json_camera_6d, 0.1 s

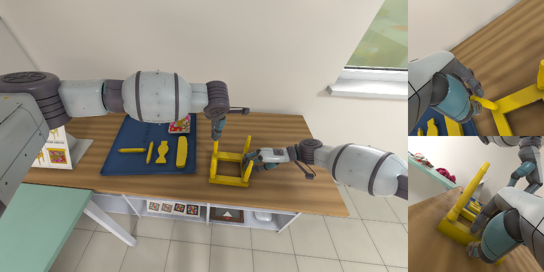R 208 144 766, -56 53 63, -82 -45 -36, 18, tips 21 38 153, 30 77 154, 5 77 154. L 54 -1 739, -4 81 59, -4 59 -81, 0, tips 20 -49 152, 34 -74 154, 8 -63 152. Base. Head 6 46. Camera 686, 0 -70 -72
{"right": {"position": [0.208, 0.144, 0.766], "rotation": [-0.092, 0.721, -0.687, -0.821, -0.445, -0.358], "gripper": 0.018, "thumb": [0.021, 0.038, 0.153], "index": [0.030, 0.077, 0.154], "middle": [0.005, 0.077, 0.154]}, "left": {"position": [0.054, -0.001, 0.739], "rotation": [0.999, 0.052, -0.011, -0.040, 0.590, -0.807], "gripper": 0.000, "thumb": [0.020, -0.049, 0.152], "index": [0.034, -0.074, 0.154], "middle": [0.008, -0.063, 0.152]}, "base": [0.000, 0.000, 0.000], "head": [0.105, 0.803]}

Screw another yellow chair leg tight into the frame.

{"right": {"position": [0.209, 0.149, 0.771], "rotation": [-0.094, 0.714, -0.694, -0.827, -0.444, -0.345], "gripper": 0.014, "thumb": [0.021, 0.039, 0.153], "index": [0.030, 0.077, 0.154], "middle": [0.006, 0.069, 0.152]}, "left": {"position": [0.055, -0.001, 0.740], "rotation": [0.882, 0.345, -0.321, -0.462, 0.504, -0.730], "gripper": 0.000, "thumb": [0.023, -0.061, 0.147], "index": [0.032, -0.065, 0.151], "middle": [0.008, -0.062, 0.152]}, "base": [0.000, 0.000, 0.000], "head": [0.105, 0.803]}
